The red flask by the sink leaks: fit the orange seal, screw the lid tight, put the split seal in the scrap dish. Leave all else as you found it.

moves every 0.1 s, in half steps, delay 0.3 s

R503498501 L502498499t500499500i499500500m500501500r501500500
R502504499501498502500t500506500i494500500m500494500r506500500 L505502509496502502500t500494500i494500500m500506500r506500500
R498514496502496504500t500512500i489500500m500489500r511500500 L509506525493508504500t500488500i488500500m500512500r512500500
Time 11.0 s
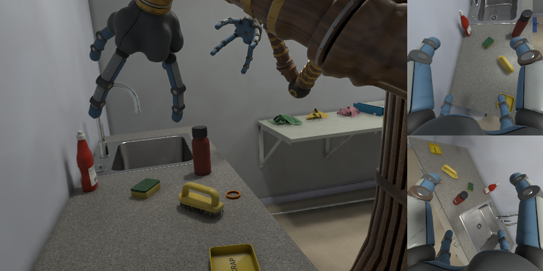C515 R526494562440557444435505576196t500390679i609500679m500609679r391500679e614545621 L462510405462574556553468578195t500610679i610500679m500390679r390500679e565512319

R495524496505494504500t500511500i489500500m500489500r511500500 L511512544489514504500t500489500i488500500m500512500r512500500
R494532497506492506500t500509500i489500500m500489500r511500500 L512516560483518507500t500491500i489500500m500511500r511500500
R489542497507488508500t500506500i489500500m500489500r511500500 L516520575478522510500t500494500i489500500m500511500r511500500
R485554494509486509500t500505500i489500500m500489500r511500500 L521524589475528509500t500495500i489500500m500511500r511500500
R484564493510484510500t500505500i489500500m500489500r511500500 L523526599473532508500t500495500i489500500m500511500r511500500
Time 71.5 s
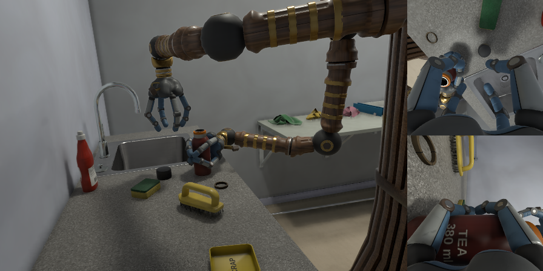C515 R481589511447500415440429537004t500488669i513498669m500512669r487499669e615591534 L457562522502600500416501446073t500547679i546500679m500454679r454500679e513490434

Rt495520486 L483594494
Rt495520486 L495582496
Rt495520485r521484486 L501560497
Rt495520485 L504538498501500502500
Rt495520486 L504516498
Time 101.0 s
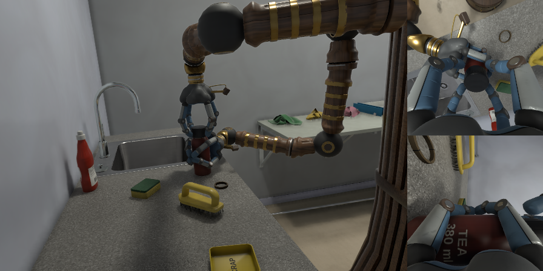C515 R480589511446501416440429537004t500488669i512498669m500512669r487498669e616592533 L489566524500600500560499420075t500547679i548500678m500452679r452500679e510484423

Rt500502499i498501499m501498499r502498499 L504410495
Rt500499500i501500500m500501500r499500500 L507418487500496500500t500496500i497500500m500505500r504500500
Rt500499500i501501500m501501500r499498500 L514452472500484500500i491500500
Rt500499499i501501499m502501499r499498499 L521492454500474500500t500496500i495500500m500505500r505500500
Rt500499500i501502500m502501500r499497500 L526520444500468500500t500496500i496500500m500505500r505500500
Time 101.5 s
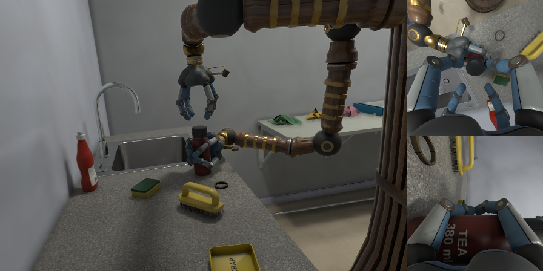C515 R480589511447500415440429537008t500486670i514497670m498514670r485501670e615592534 L490546523500600500560500420076t500548679i549500678m500452679r451500679e510473421

Rt500488503i512503504m502512504r489497504 L528536439500464500500t500496500i497500500m500505500r505500500
Rt500474507i526504508m503526508r474498508 L530542438501464497500t500499500i500500501m500501500r501500500
Rt500464507i538504508m503538508r462498508 L529542441501466497500t500494498i490500497m500510496r509500497
Rt500469505i538502505m501535505r465500505 L529542445500466500500t500499500i499500500m500501500r501500500
Rt500478502i525500502m500524502r476501502 L528544451500466500500t500496499i494500498m500507498r506500498
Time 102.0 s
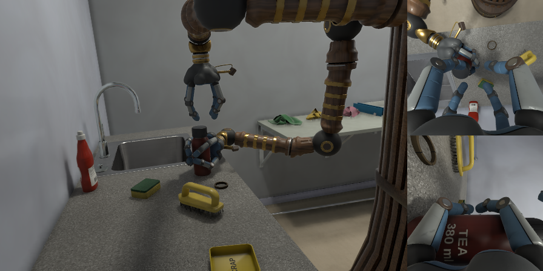C515 R480589511447500415440429537044t500468675i531500675m500531675r468499675e615592534 L497553508500600500583500445063t500542679i542500679m500459679r458500679e510475406

Rt500484501i517499501m499517501r483501501 L523548455500466500500t500489496i485500494m500515494r515500494
Rt500484500i514499500m499515500r485501500 L521556459499468498500t500501501i501500501m500499501r499500501
Rt500487500i512500500m500513500r487500500 L518566463500476500500t500503502i506500503m500493503r495500503e506548469
Rt500491500m500509500r492500500 L516578466500486500500t500507503i510500504e507556471
Rt500496500 L513590474e506554483
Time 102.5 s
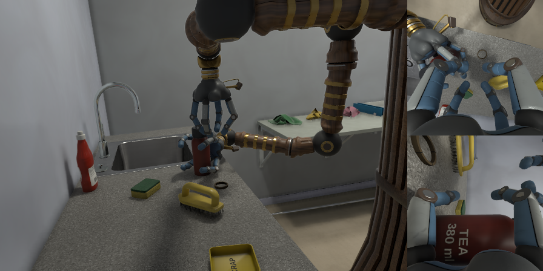C515 R480589511447500415440429537110t500435679i566500679m500565679r435500679e615592534 L503565496500600500596500471042t500533676i529500675m500472674r470500675e511481393

L509592484
L505580493
R504496503 L504566498
R509488509 L503546501
R515484519 L504526498
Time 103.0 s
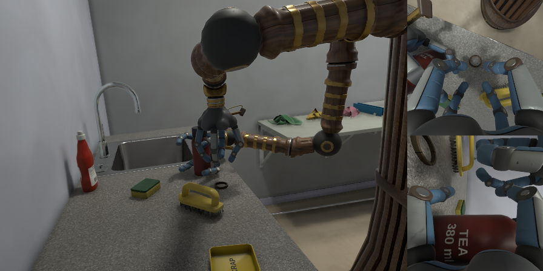C515 R480589511447500415440429537127t500426679i573500679m500573679r427500679e615592534 L505588491500600500597500477059t500540679i539500679m500461679r461500679e512495390

R522484527 L504508498
R525488534
R528492539 L502498499
R531494544502498499500
R534494554505498497500
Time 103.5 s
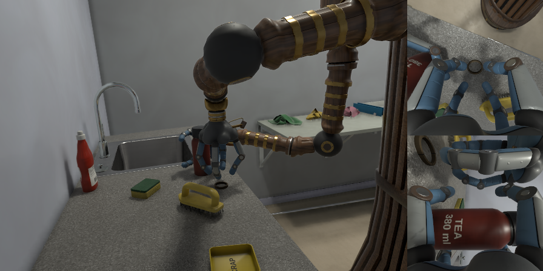C515 R484586517447500415440429538127t500426679i573500679m500573679r427500679e616592532 L505595491500600500597500477060t500540679i539500679m500461679r461500679e513498390

R539490558511498494500
R541482562516500491500
R542474564521500488500
R539468558525498484500
R536462553531498481500
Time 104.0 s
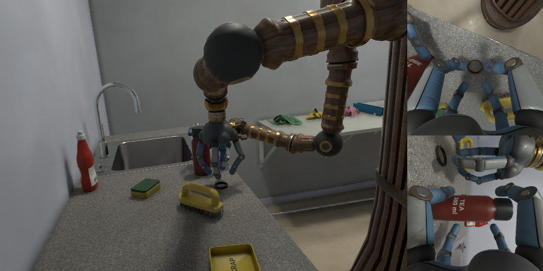C515 R493584532447509416437430532128t500426679i573500679m500573679r427500679e617592534 L505595491500600500597500477060t500540679i539500679m500460679r461500679e513498390

R535458551532498480500
R534458550532500483500
R531462544528500485500
R525470534520498487500
R517478523513498491500
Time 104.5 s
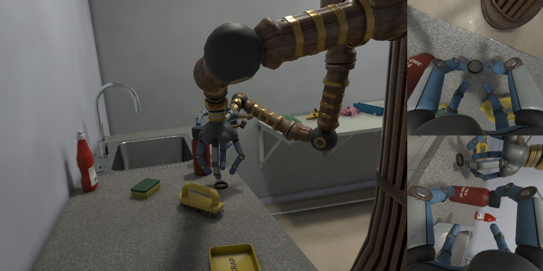C515 R503576548452540422425435513128t500426679i573500679m500573679r427500679e617590550 L505595491500600500597500477060t500540679i539500679m500461679r461500679e513498390

R509486513509500495500e502490540
R506492503
hold
hold
hold
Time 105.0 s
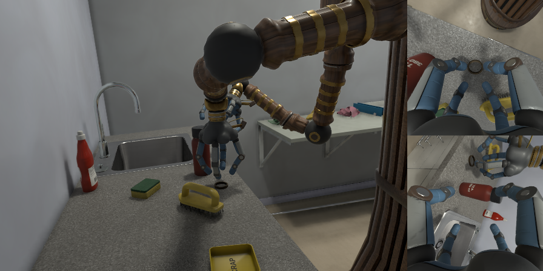C515 R507571555455553428420440505128t500426679i573500679m500573679r427500679e617588562 L505595491500600500597500477060t500540679i539500679m500460679r461500679e513498390

hold
hold
L502500499
hold
hold
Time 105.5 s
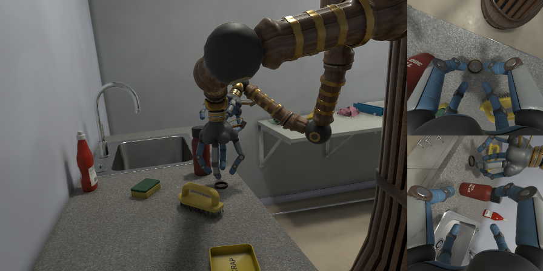C515 R507571555455553428420440506128t500426679i573500679m500573679r427500679e617588561 L505595491500600500597500477060t500540679i539500679m500461679r461500679e513498390

L501510497t500499500
L501524497
L503528496
L503526496
L501526497
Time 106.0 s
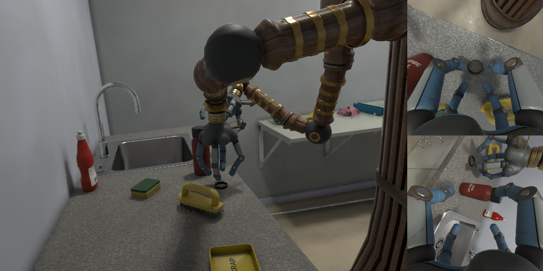C515 R507571555455553428420440506128t500426679i573500679m500573679r427500679e617588561 L505598491500600500597500477059t500539679i539500679m500460679r461500679e513500391

L502524499
L504522498
L504518498
L501510497
hold
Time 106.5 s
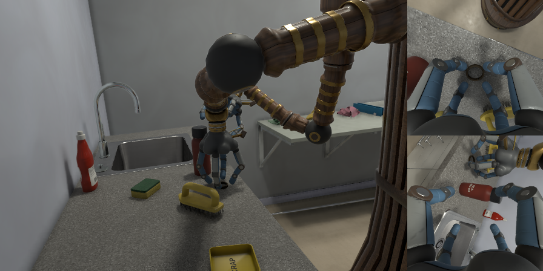C515 R507571555455553428420440506128t500426679i573500679m500573679r427500679e617588561 L505606491500600500597500477059t500539679i539500679m500460679r461500679e514504392

hold
Lt500495500i495500500m500505500r505500500
L503500496i490500500
Lt500495500i495500500m500505500r505500500
Lt500495500i495500500m500505500r505500500
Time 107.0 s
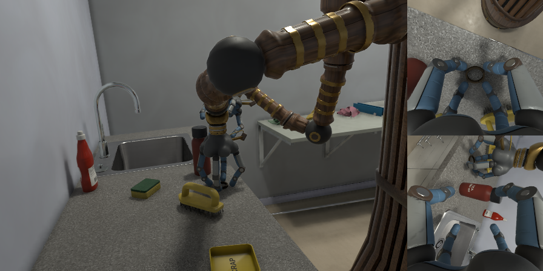C515 R507571555455553428420440506128t500426679i573500679m500573679r427500679e617588561 L505607491500600500597500477055t500537679i537500679m500462679r463500679e514504392

Li497500500m500505500r505500500
Lt500498499i495500498m500504498r504500498
Li496500498r503500498
hold
L502498499
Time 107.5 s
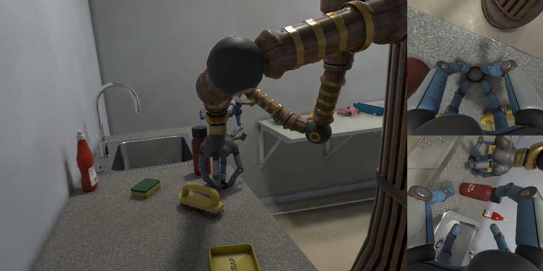C515 R507571555455553428420440506128t500426679i573500679m500573679r427500679e617588561 L505607491500600500597500477045t500532679i531500679m500467679r467500679e514504392

L502492499
L501486497i499500500m500501500r501500500
L503482496
L504478498
L502470499t500499500i498500500m500502500e500494496
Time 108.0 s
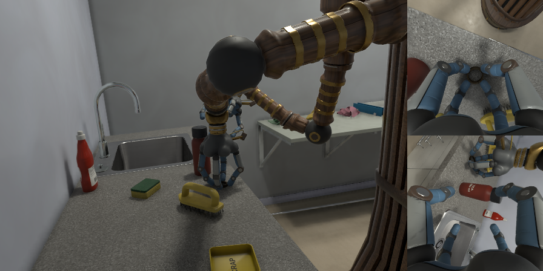C515 R507571555455553428420440506128t500426679i573500679m500573679r427500679e617588561 L505606491500600500597500477043t500532678i530500678m500469678r469500678e514503392

L501464497i498500499r502500499
L503468496
L502476499i498500499
L502488499
hold
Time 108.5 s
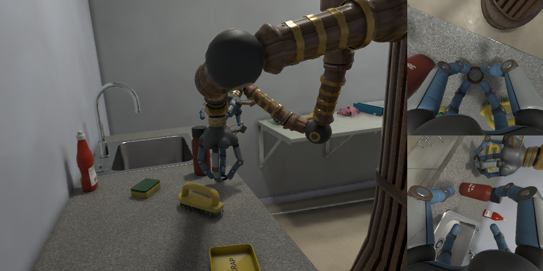C515 R507571555455553428420440505128t500426679i573500679m500573679r427500679e617588561 L505598490500600500597500477043t500531678i530500678m500469678r469500678e513500390

hold
L503486496
L503468496
L502446487
L502432474500498500500
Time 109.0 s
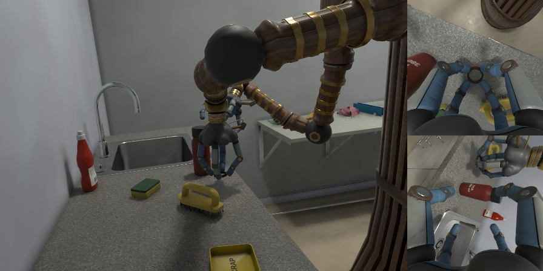C515 R507571555455553428420440506128t500426679i573500679m500573679r427500679e617588561 L505596490500600500597500477042t500531678i530500678m500469678r469500678e513499390

L501434452500488500500r501500500
R504498498502500499500 L502448428499476498500
L502468408501468497500
R501498497 L502486396502466499500e535496401
L502496392500466500500e540500403
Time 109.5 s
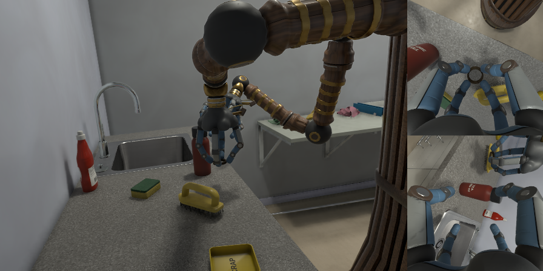C515 R507571555455553428420440505128t500426679i573500679m500573679r427500679e617587561 L505580481499600500599501486042t500531678i530500678m500469678r469500678e514489379

L502498392497466499500e545502407
L502496392497468499500
L502496392499468498500m500502499
L503498393499466498500
L503496393500466500500
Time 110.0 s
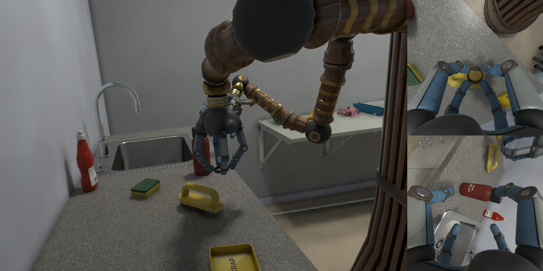C515 R507571555456553428420440505128t500426679i573500679m500573679r427500679e617587561 L505578449500600500598500521042t500531678i530500678m500469678r469500678e526488352

L502496392498468501500
L502496392497468499500e570496425
L501496394499468498500
L501496394500468500500
L501496394500466500500
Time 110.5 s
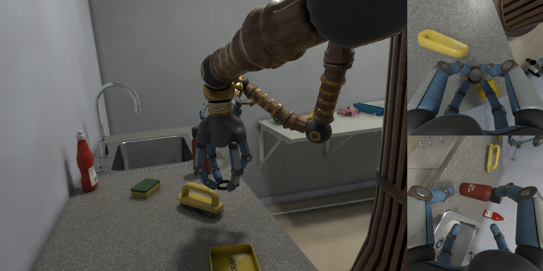C515 R507571554456553428420440505128t500426679i573500679m500573679r427500679e617587562 L505578422500600500588500548042t500531678i530500678m500470678r469500678e545485328

L504502395499466498500
L503516405497468499500
L501532419498470501500
L501552444498482501500e534534483
L503564469
